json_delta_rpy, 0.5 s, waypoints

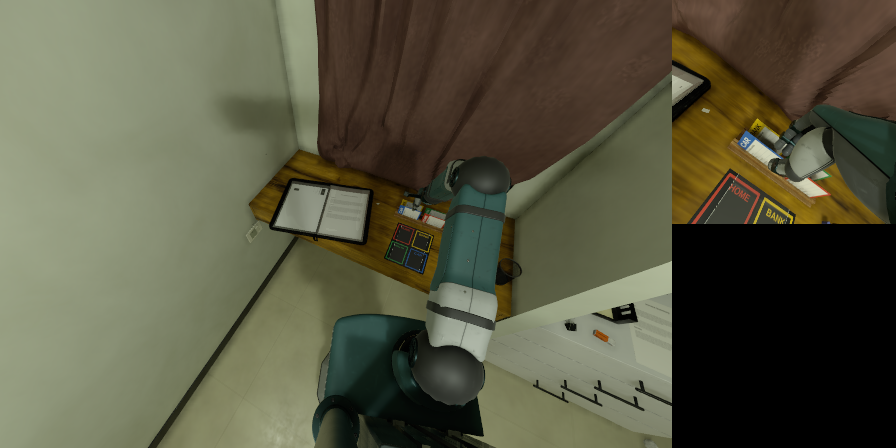R 705 -83 937, -1 11 -99, 95 -30 -4, 15, tips 15 32 124, 21 62 125, 4 62 125. Base. Camera 11 183 1734, 56 8 -82, 14 -99 0

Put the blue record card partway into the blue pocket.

{"arm": {"position": {"x": 22.7, "y": -6.1, "z": -1.8}, "rotation": {"roll": 0.0, "pitch": -0.2, "yaw": -0.4}, "thumb": {"thumb_x": 0.0, "thumb_y": -1.0, "thumb_z": 0.1}, "index": {"index_x": 0.0, "index_y": -0.3, "index_z": 0.0}, "middle": {"middle_x": 0.0, "middle_y": -0.4, "middle_z": -0.1}}}
